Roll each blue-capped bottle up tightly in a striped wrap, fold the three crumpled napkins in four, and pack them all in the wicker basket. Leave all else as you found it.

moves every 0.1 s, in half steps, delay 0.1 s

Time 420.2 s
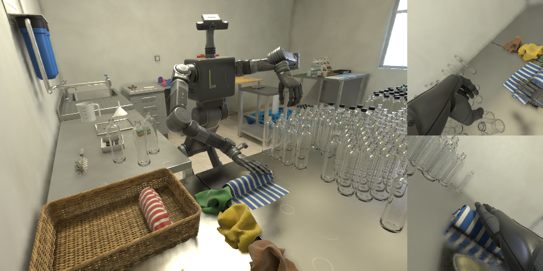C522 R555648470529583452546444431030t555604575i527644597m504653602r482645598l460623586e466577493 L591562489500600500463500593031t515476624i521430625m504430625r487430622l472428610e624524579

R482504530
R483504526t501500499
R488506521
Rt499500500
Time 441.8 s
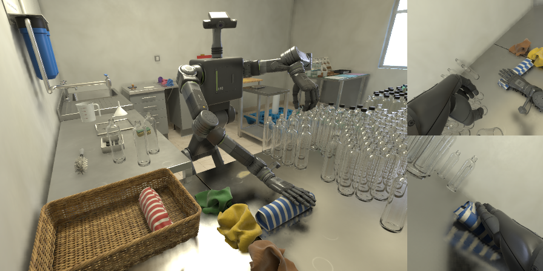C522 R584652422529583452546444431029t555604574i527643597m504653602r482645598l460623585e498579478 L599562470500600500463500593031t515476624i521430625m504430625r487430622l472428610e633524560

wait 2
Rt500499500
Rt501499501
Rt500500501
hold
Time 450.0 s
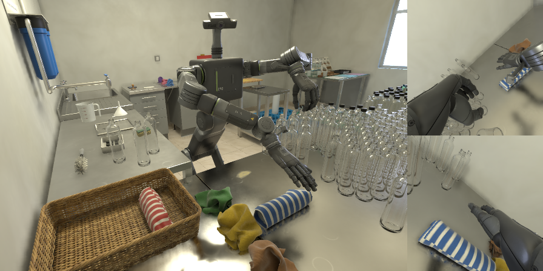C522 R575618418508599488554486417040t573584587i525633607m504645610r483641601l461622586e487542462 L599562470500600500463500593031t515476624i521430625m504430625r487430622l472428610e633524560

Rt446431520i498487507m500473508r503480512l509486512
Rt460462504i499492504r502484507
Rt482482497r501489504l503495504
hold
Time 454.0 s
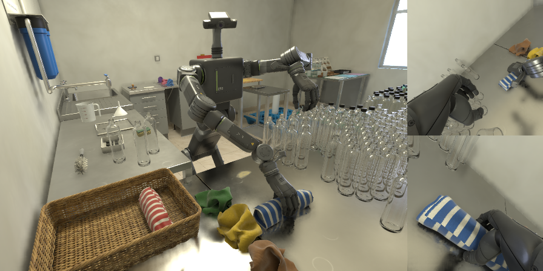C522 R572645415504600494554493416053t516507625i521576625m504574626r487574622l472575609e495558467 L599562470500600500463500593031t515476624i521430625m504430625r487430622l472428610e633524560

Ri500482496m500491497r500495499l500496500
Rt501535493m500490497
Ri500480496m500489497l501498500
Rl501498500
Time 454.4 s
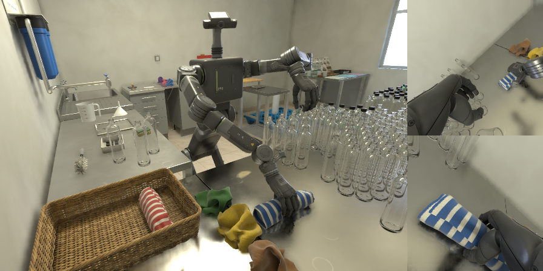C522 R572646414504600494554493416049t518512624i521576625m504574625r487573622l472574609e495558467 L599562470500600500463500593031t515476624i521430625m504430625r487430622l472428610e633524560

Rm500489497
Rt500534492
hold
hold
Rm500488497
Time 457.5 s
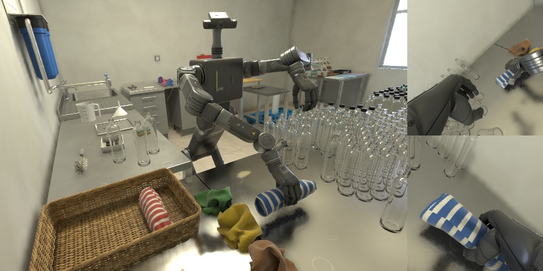C522 R573634416504600494554493416048t519512624i521576625m504574626r487573622l472574609e492551465 L599562470500600500463500593031t515476624i521430625m504430625r487430622l472428610e633524560

hold
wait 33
R496482503500502500500
R493468504500506500500
R488452500498510500500
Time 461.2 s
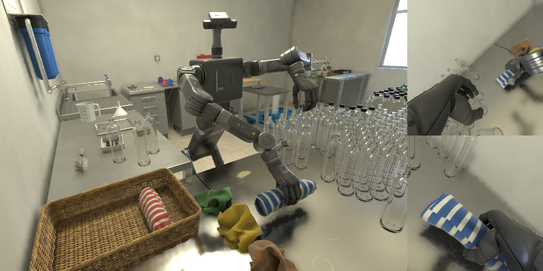C522 R573633416504600495553493416048t519512624i521576625m504574626r487573622l472574609e492550464 L599562470500600500462500593031t515476624i521430625m504430625r487430622l472428610e633524560

R482442502498512500500
R478434500500514500500e478464490
R472430502500516500500e474458491
R465432501500520502500e472460493
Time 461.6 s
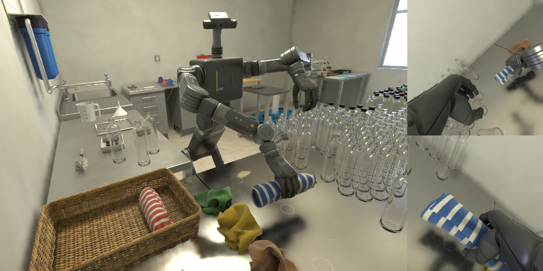C522 R570624415504600494546493412048t519512624i521576625m504573626r487573622l472574609e487545463 L599562470500600500463500593031t515476624i521430625m504430625r487430622l472428610e633524560

R457436499500522502500e470466494
R452448493500526502500e471476496
R445460493500528500500e469482496
R443472491500528500500e471486498
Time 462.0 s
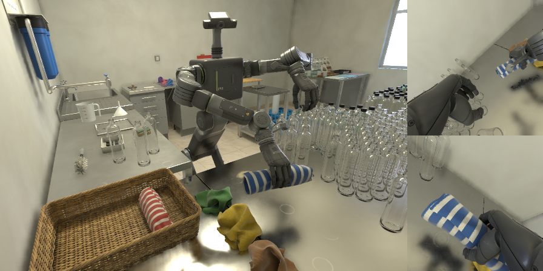C522 R562613414502600493533493406048t519512624i521576625m504573626r487573622l472574609e480538461 L599562470500600500463500593031t515476624i521430625m504430625r487430622l472428610e633524560

R438474488500528500500e469482500
R440476488500528502500
R440478488500530502500
R436484488500530502500
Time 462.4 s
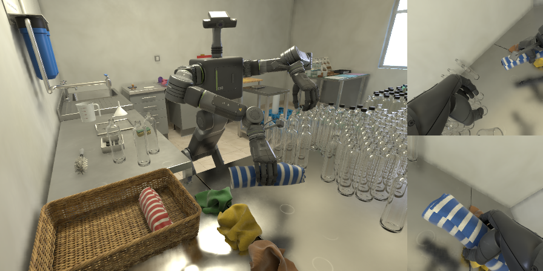C522 R550608411502600493514493401048t519512624i521576625m504573626r487574622l472574609e474535461 L599561470500600500462500593031t515476624i521430625m504430625r487430622l472428610e633523560

R434480485500530500500
R434482485500528500500
R434482485500528502500e476494501
R434484485500528502500e474488503
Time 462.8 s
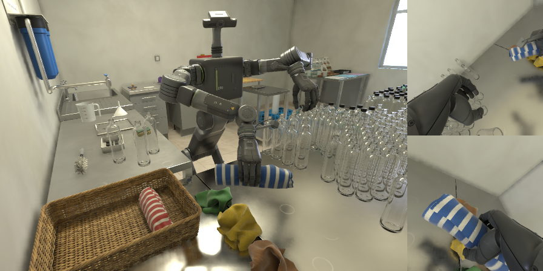C522 R537606408500600493493493401048t519512624i521576625m504573626r487574622l472574609e467535462 L599562470500600500462500593031t515476624i521430625m504430625r487430622l472428610e633523560

R432486485500528502500e476494503
R432482485500528500500e469490506
R432490487500526500500e471498506
R432490487500524500500e469500506
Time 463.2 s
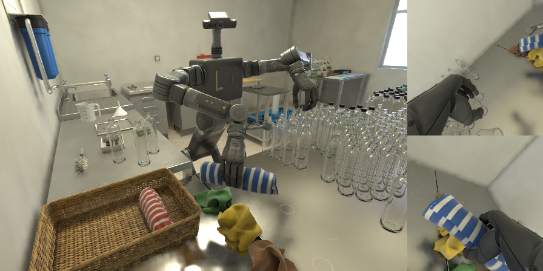C522 R523605404498600493474493404048t519512624i521576625m504573626r487574622l472574609e461533463 L599562470500600500463500593031t515476624i521430625m504430625r487430622l472428610e633524560

R430490488500524502500e473502506
R429492490500522502500e473500506
R431488490500522500500e471494508
R431494493500522500500
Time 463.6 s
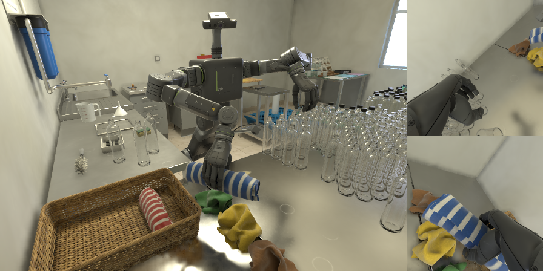C522 R509604401497600494458493409048t520512624i521576625m504573626r487574622l472574609e454533464 L599562470500600500463500593031t515476624i521430625m504430625r487430622l472428610e633524560

R429494494500522500500
R428496496500522502500
R430494496500520502500
R432494497500520500500l500498500
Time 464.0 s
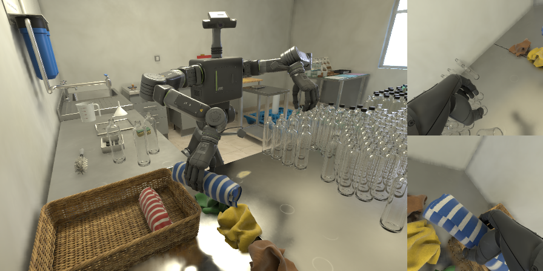C522 R494605399497600494445493417048t520512624i521575625m504573626r487574622l472575609e447533466 L599562470500600500462500593031t515476624i521430625m504430625r487430622l472428610e633524560

R430494498500520500500
R431494500500520500500
R429494500500518500500
R429496500500518500500e470496514
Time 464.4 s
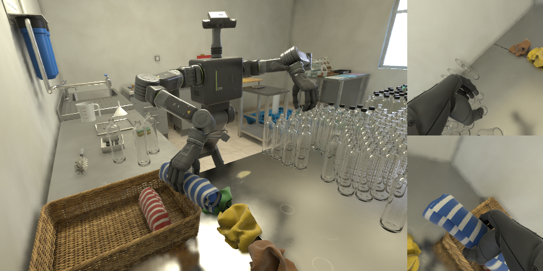C522 R480605398496600495434494425048t520512624i521575625m504573626r487574622l472575609e441534469 L599562470500600500462500593031t515476624i521430625m504430625r487430622l472428610e633524560

R429496500500518500500l501498500e474498513
R431496502502516500500e478500511
R431494502502516500500e475500515
R429498502500514500500l500498500e476502513
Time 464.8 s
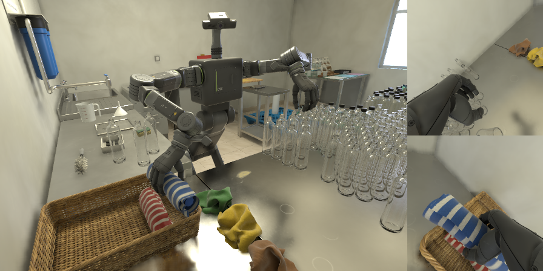C522 R466606397496600496426494433048t520512624i521575625m504573626r487574622l472575609e435534472 L599562470500600500463500593031t515476624i521430625m504430625r487430622l472428610e633524560

R429498502500512500500
R427502502500512502500
R431502504500512500500
R435510503500510500500
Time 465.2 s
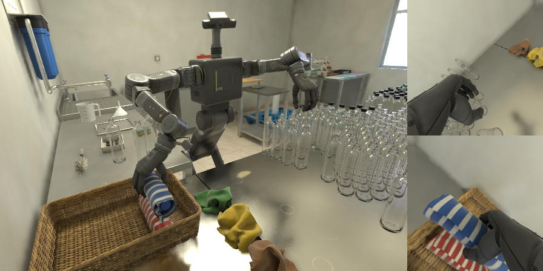C522 R451607397496600497420495440048t520512624i521575625m504573626r487574622l472575609e429535475 L599562470500600500463500593031t515476624i521430625m504430625r487430622l472428610e633524560

R436518505500508500500
R440528506502506500500
R442532506502506500500
R450532506500506498500l501498500
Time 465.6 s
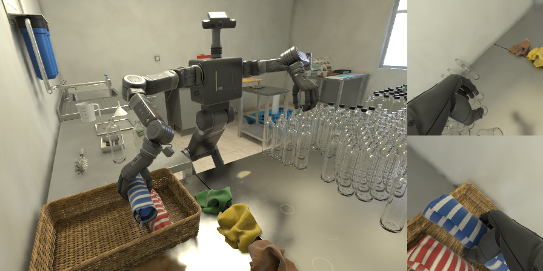C522 R438612397496600498416495445048t520512624i521575625m504573626r487574622l472575609e425536478 L599562470500600500462500593031t515476624i521430625m504430625r487430622l472428610e633524560

R455528507
R465522507500504500500
R475512505
R488502502l500499500
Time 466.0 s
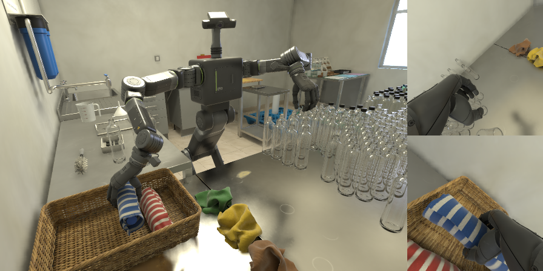C522 R428619398497600498415496448048t520512624i521575625m504573626r487574622l472575609e424538479 L599562470500600500462500593031t515476624i521430625m504430625r487430622l472428610e633524560

R496496503
hold
hold
hold
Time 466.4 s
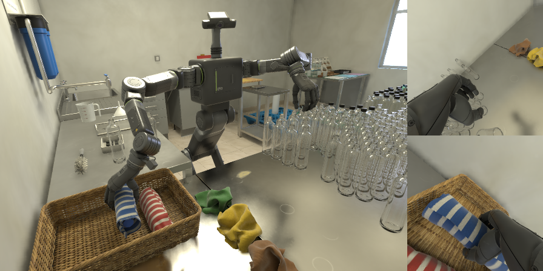C522 R427621398497600498414496448048t520512624i521575625m504573626r487574622l472575609e424539479 L599562470500600500462500593031t515476624i521430625m504430625r487430622l472428610e633524560

hold
hold
R503490505
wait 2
R501492504
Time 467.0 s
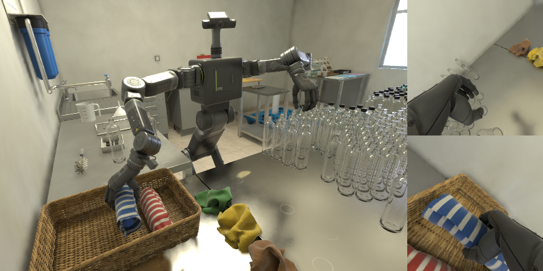C522 R427621398497600498414496449048t520512624i521576625m504574626r487574622l472575609e424539479 L599562470500600500463500593031t515476624i521430625m504430625r487430622l472428610e633524560

hold
hold
hold
hold
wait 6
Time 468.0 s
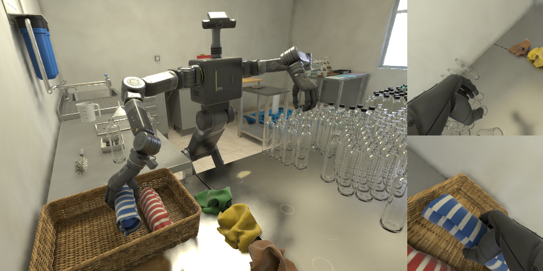C522 R427621398497600498414496449048t520512624i521576625m504574626r487574622l472575609e424539479 L599562470500600500463500593031t515476624i521430625m504430625r487430622l472428610e633524560

hold
Rr501495499
hold
hold
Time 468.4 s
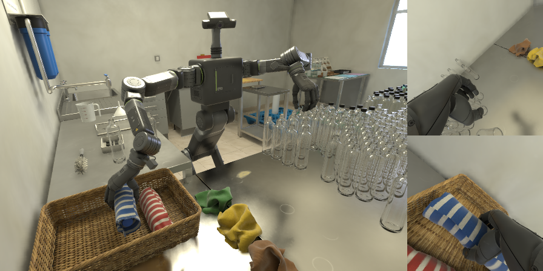C522 R427621398497600498414496449048t520512624i521576625m504574626r487574622l472575609e424539479 L599562470500600500463500593031t515476624i521430625m504430625r487430622l472428610e633524560

hold
hold
hold
hold
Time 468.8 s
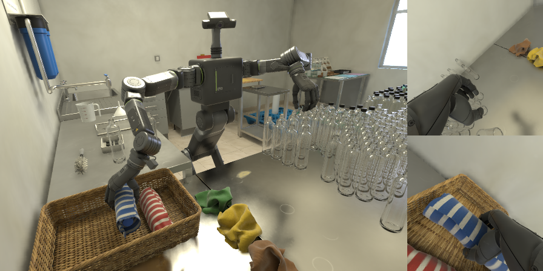C522 R427621398497600498414496449048t520512624i521576625m504574626r487574622l472575609e424539479 L599562470500600500462500593031t515476624i521430625m504430625r487430622l472428610e633524560

hold
hold
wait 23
R501498504
R501506504
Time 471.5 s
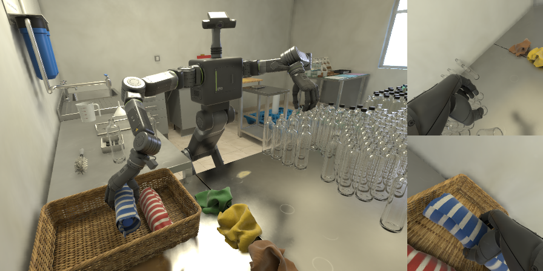C522 R427621398497600498414496449048t520512624i521576625m504574626r487574622l472575609e424539479 L599562470500600500462500593031t515476624i521430625m504430625r487430622l472428610e633524560

R501516504
R501522504
R501528506
R501532506e518506488
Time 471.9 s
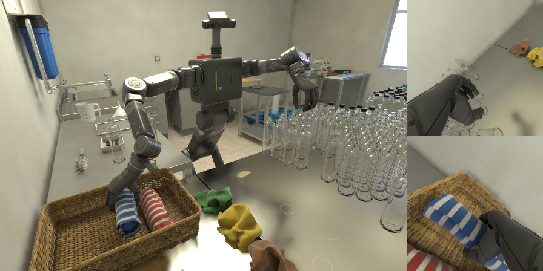C522 R427625398497600498414496449048t520513624i521576625m504574626r487574622l472575609e425540478 L599562470500600500462500593031t515476624i521430625m504430625r487430622l472428610e633524560

R499534504
R501532504
R501534504
R501534504
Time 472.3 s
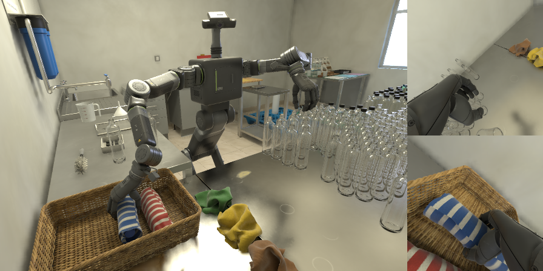C522 R427633398497600498414496448048t520512624i521576625m504574626r487574622l472575609e429542476 L599562470500600500463500593031t515476624i521430625m504430625r487430622l472428610e633524560

R501530504
R501526504500500500500
R501518504
R501512504
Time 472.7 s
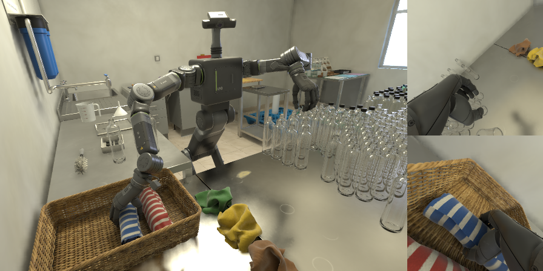C522 R427641398497600498414496448048t520513624i521576625m504574626r487574622l472575609e433546474 L599562470500600500462500593031t515476624i521430625m504430625r487430622l472428610e633524560

hold
Rm501488496
hold
hold
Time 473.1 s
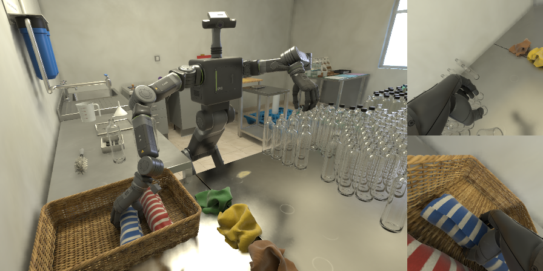C522 R427644398497600498414496448047t519513624i521576625m504573626r487574622l472575609e434547474 L599562470500600500462500593031t515476624i521430625m504430625r487430622l472428610e633524560

hold
hold
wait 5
R501494504
R501498504t499533493
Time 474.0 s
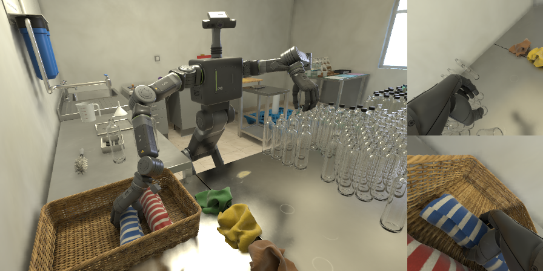C522 R427644398497600498414496448047t519513624i521576625m504573626r488574622l472575609e434547474 L599562470500600500463500593031t515476624i521430625m504430625r487430622l472428610e633524560

Rt498527495i500484497m500491497r500497499l501500500
Rt496513499i500495499m500500499r500502500l500503500
R500496502t496502500i500504500m500506499r500507500l500507500
Rt496501500i500504500m500507499r500507500l500507500
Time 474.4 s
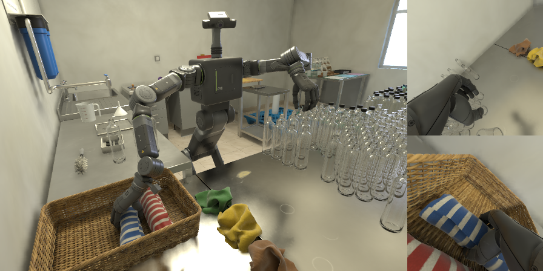C522 R427644399497600498414496449048t519512624i521577625m504574626r487574622l473576609e434548474 L599562470500600500462500593031t515476624i521430625m504430625r487430622l472428610e633524560

Ri500503500m500506500
Rt498500500i500503500r500503500l500502500
Rt498497500i500504500m500504500r500504500l500504500
R500494502i500502500m500502500r500503500l500503500
